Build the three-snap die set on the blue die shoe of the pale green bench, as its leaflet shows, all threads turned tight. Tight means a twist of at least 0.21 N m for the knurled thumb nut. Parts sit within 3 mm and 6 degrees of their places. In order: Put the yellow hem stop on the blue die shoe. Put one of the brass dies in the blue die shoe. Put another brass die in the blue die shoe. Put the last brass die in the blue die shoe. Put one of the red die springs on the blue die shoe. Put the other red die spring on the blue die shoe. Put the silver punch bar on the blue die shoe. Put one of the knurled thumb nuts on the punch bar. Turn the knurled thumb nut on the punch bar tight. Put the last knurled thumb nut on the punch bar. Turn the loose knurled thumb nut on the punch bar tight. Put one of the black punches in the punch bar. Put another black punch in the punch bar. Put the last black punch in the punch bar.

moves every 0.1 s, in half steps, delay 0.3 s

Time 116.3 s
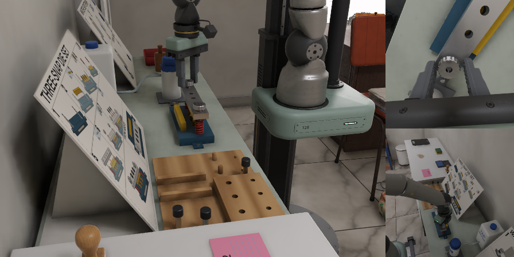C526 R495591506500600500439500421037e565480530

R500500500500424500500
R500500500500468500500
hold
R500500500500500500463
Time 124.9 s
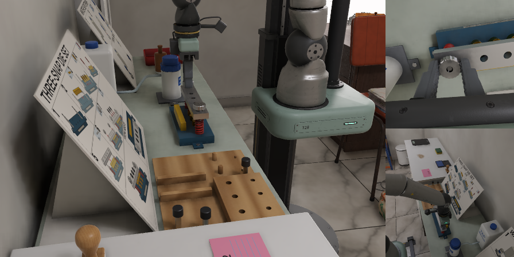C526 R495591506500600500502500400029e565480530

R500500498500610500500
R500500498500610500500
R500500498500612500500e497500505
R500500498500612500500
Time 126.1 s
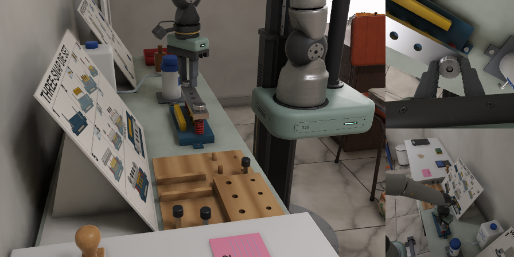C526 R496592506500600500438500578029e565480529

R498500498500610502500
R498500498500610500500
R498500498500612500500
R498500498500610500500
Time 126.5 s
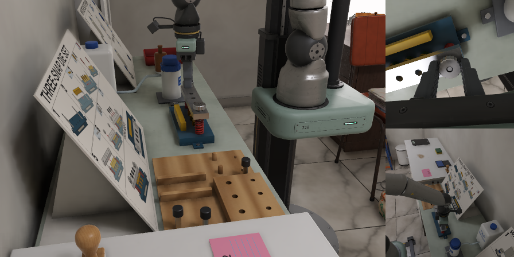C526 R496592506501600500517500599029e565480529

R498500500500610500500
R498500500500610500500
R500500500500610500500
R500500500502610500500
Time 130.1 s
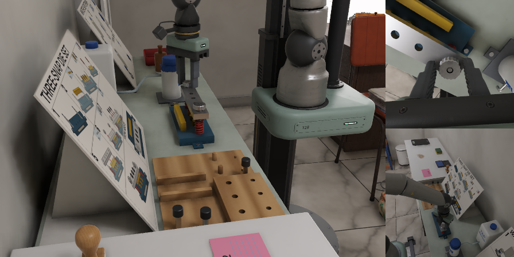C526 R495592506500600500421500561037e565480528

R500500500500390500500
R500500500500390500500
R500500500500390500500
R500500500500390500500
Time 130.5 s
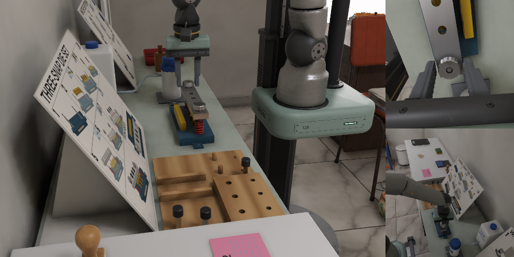C526 R495592506500600500402500482037e565480528

R500500500500390500500
R500500500500404500500
R500500500500446500500
hold
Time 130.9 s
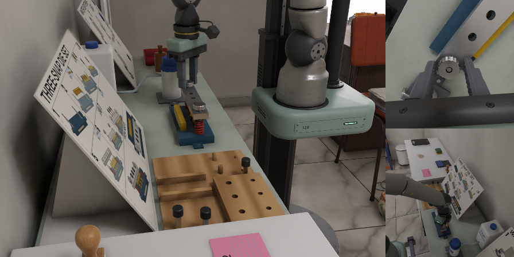C526 R495592506500600500448500415037e565480528

hold
R500500500500500500463
hold
hold
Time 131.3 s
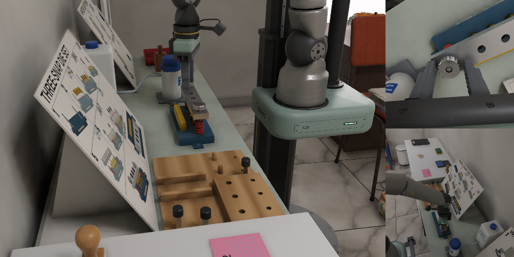C526 R495592506500600500479500402037e565480529

hold
R500500498500514500500
R500500498500556500500
R500500498500594500500
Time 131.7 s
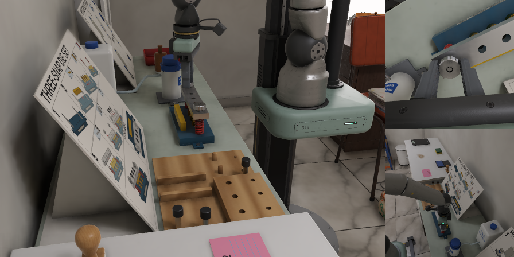C526 R495592506500600500480500402028e565480529

R500500498500608500500
R500500498500610500500
R500500498500610500500e497500507
R500500498500612500500
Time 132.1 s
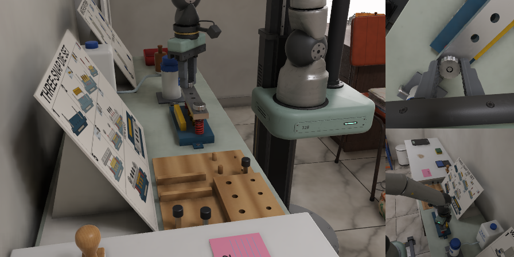C526 R495592506500600500436501423028e565480528

R500500498500612500500
R500500498500610500500
R500500498500610500500
R500500498500610500500
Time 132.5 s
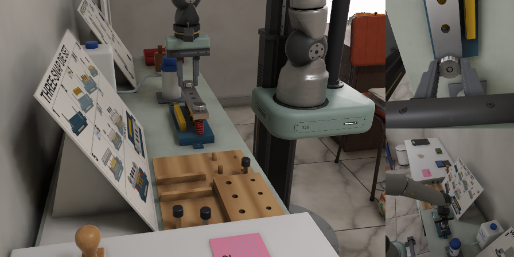C526 R495592506501600500400501506028e565480529

R500500498500610500500
R500500498500610500500
R500500498500612500500
R500500498500612500500
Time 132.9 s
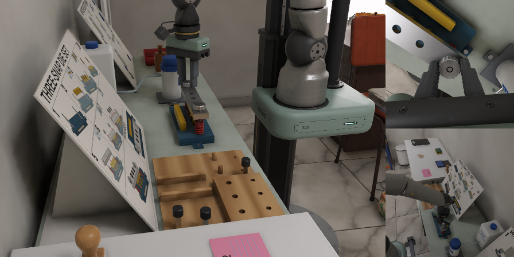C526 R495592506501600500429500570028e565480529

R498500498502610500500
R498500498502610500500
R498500498500610500500
R498500498500610502500
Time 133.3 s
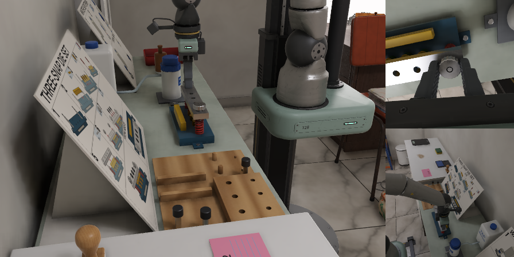C526 R496592506500600500505500600028e565480528

R500500498500610502500
R500500498500612500500
R500500498500612500500
R500500498500610500500
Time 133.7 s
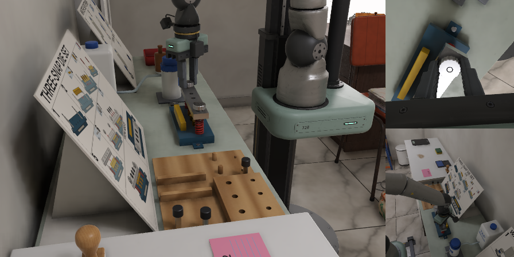C526 R495592506500600500577500564028e565480528

R500500500500610500500
R500502500500610500500
R500502500500610500500
R500502498500600500500
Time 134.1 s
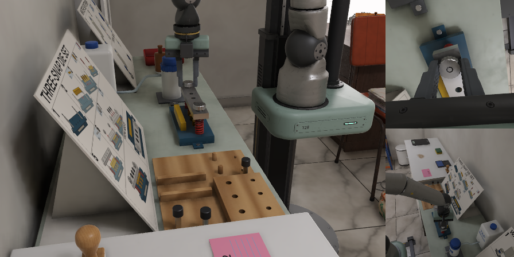C526 R495592506500600500599500486028e565480528

R500500498500572500500
R500500500500544500500
R500500500500522500500
hold
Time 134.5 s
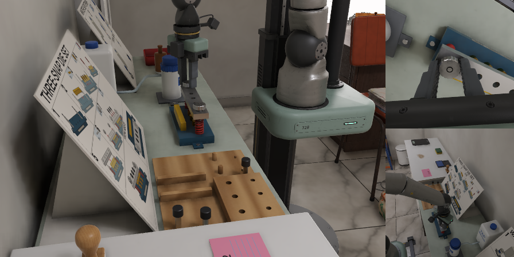C526 R495592506500600500562500422028e565480527

hold
R500500500500504500510
hold
hold
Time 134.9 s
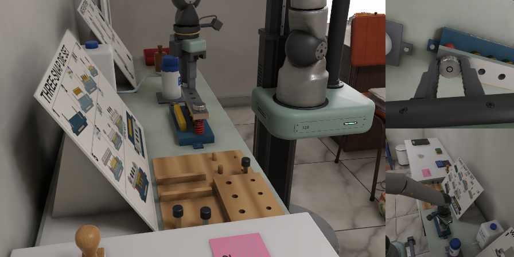C526 R495592506500600500551500414028e565480527

hold
R502494500500498500500
R502474498500496500500
R505458485500490500500
R516462453500478500500
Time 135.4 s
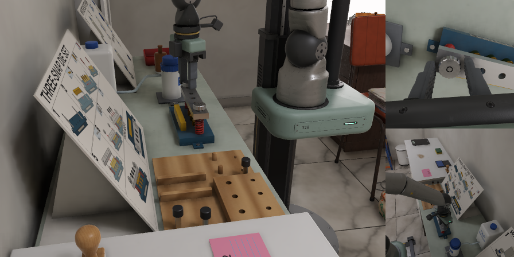C526 R495592506500600500550500413038e566480527

R526478425500468500500
R532494413500464500500
R533504409500464500500
R533508409500464500500
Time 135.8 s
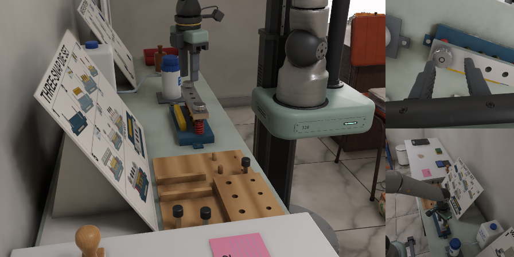C526 R497585501500600500558500418038e569479529

R533508409500462498494
R531508409500462498500e479506472
R531508409500464500500
R532508411498464500500
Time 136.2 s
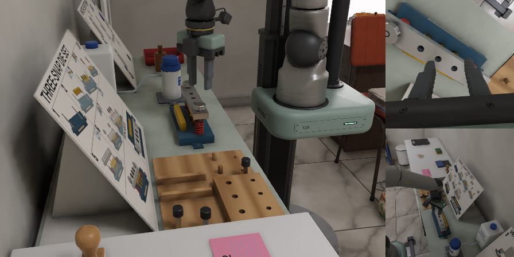C526 R504585481500600500578500437038e568480525

R535508408498464500500
R533508409500464500500
R533508409500464500500
R534508411498464500500
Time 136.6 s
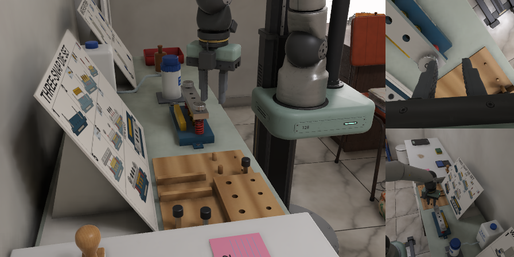C526 R511587461500600500592500462032e564481518

R534508411498462498500
R532514411500462498500e475522450
R529524418500466500500e475526450
R519536445498474500500
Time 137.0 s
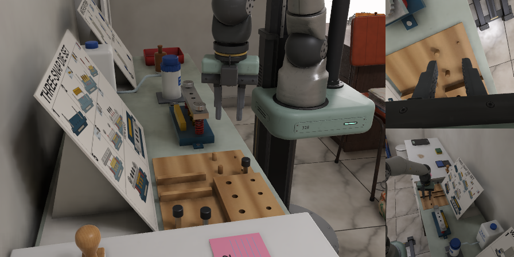C526 R519589439500600500600500493032e559486505

R512540471498482500500
R504526489
hold
hold
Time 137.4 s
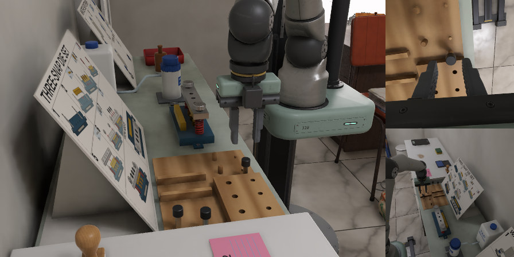C526 R524594425500600501599500514032e555490497

hold
R500520500
R500538500
R500536500
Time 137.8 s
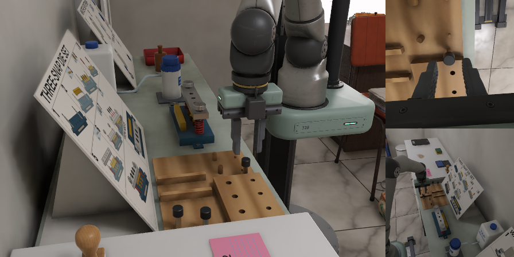C526 R525597423500600500598500518032e554491495

R498520500
hold
R500502500
R500500500500500500468
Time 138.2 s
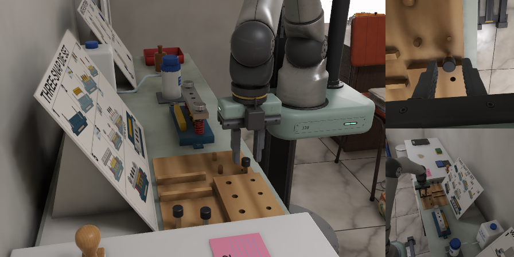C526 R525603423500600500598500518032e553493492

hold
hold
hold
hold
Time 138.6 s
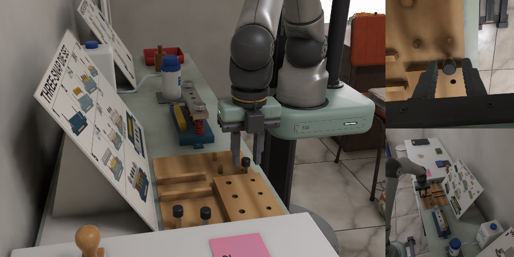C526 R525604423500600500598500518020e553493492

hold
R500480500
R500456502
R498428509
R492414518
R479420544
